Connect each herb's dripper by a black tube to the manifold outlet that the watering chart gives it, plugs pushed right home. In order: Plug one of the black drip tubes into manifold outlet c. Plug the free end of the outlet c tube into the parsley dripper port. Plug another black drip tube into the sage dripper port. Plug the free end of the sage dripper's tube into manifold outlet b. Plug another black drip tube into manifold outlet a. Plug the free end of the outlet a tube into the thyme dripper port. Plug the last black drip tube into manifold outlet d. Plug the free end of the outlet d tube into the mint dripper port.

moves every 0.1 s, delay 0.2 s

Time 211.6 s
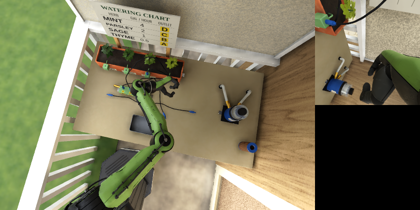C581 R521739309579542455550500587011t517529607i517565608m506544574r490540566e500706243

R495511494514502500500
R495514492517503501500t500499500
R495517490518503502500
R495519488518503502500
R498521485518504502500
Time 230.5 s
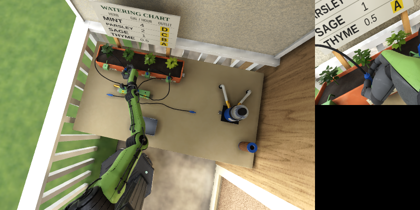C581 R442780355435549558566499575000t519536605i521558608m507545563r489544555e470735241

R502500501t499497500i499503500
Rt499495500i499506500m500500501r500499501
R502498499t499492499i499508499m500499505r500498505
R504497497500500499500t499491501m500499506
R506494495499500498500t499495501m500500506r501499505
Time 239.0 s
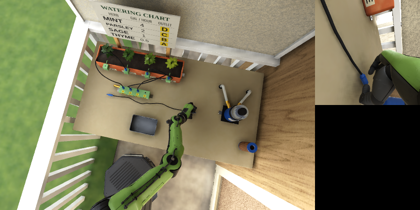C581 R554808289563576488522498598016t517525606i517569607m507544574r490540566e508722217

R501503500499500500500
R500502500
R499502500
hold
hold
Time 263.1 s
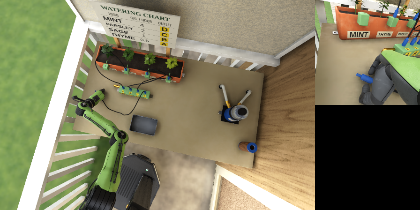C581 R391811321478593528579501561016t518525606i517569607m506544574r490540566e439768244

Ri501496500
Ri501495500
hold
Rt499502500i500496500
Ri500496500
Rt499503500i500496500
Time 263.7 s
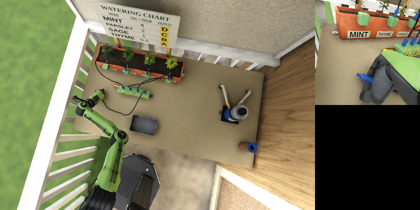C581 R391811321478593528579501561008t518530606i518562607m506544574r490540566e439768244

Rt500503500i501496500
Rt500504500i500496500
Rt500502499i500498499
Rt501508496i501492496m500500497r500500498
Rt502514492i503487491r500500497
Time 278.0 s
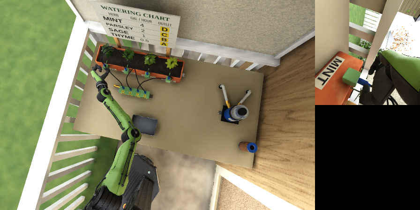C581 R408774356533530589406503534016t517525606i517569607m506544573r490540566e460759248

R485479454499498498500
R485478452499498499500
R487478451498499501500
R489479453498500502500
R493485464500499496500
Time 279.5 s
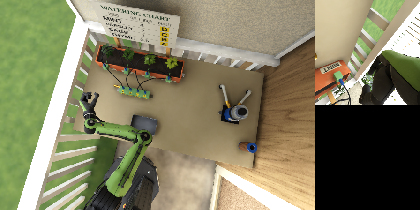C581 R402759312529507596418553521016t517525606i517569607m506544574r490540566e475757244

R510505487500497481500
R510505487500497482500
R511505488500497482500
R511505488499497481500
R511505489499497481500
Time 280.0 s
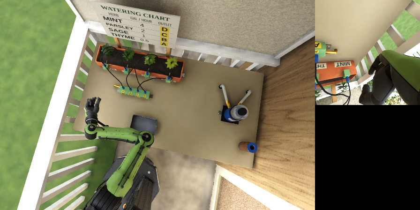C581 R408761305523497597439577517016t517525606i517569607m506544574r490540566e478757242

R510505489499497481500
R511505490499496481500
R510505490498496482500
R510505491498496482500
R509505491498496482500
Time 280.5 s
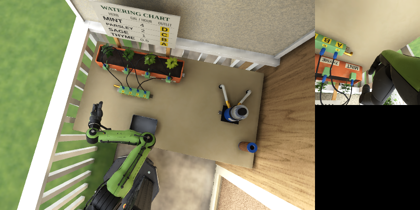C581 R413763299514492599468594512016t517525606i517569607m506544574r490540566e480757240

R509504492498496482500
R509504492497496482500
R508504493497495482500
R507503494498495485500
R505502496498497488500
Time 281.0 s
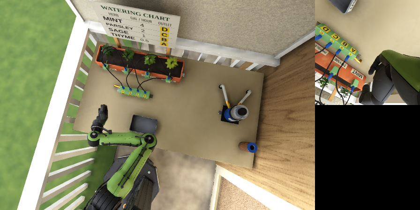C581 R417766295503494600500600506016t517525606i517569607m506544574r490540566e481758239

R503501498
R500500500500500498500
hold
R500500500500500500500
hold
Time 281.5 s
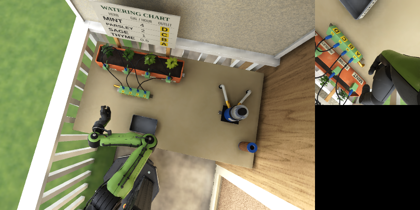C581 R418767294499495600511599505016t517525606i517569607m506544574r490540566e482758238

hold
hold
hold
hold
hold
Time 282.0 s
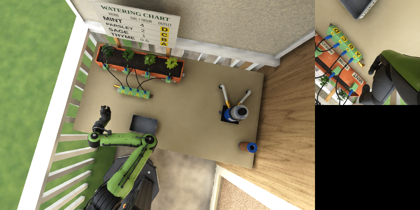C581 R418767294499495600511599505016t517525606i517569607m506544574r490540566e482758238

hold
hold
hold
hold
hold
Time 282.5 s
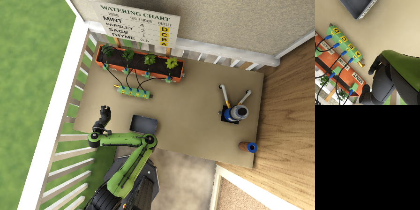C581 R418767294499495600511599505016t517525606i517569607m506544574r490540566e482758238

done
